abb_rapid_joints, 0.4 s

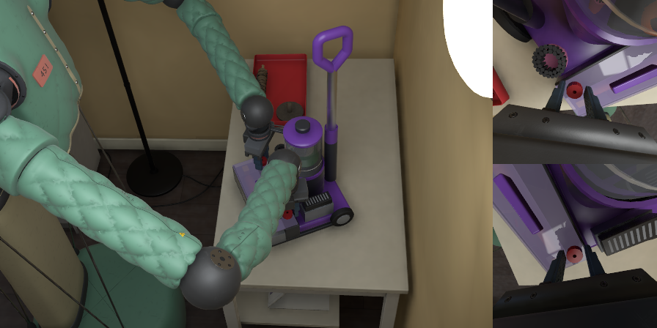R joints 68 31 -107 98 64 -66 -21, 667 -59 89, 0 0 -100, 99 12 0, 36. L joints 40 40 -75 108 49 -83 42, 599 129 89, 0 -1 -100, -39 -92 1, 36. Torso joints 864. Base. Camera 691 -1118 1652, -7 62 -78, 100 1 -8
T_ROB_R: MoveAbsJ [67.6,30.7,-106.9,98.0,64.3,-65.7,-20.9], vmax, fine, tool0;
T_ROB_R: g_MoveTo 35.9;
T_ROB_L: MoveAbsJ [40.2,40.3,-75.5,108.0,48.9,-82.5,42.2], vmax, fine, tool0;
T_ROB_L: g_MoveTo 35.9;
Set_torso [864.3];
Set_base [0.0,0.0,0.0];

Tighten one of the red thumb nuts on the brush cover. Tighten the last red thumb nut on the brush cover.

T_ROB_R: MoveAbsJ [72.8,29.0,-113.9,97.9,67.9,-61.2,-69.8], vmax, fine, tool0;
T_ROB_L: MoveAbsJ [32.2,38.0,-65.0,107.9,44.6,-88.0,87.9], vmax, fine, tool0;
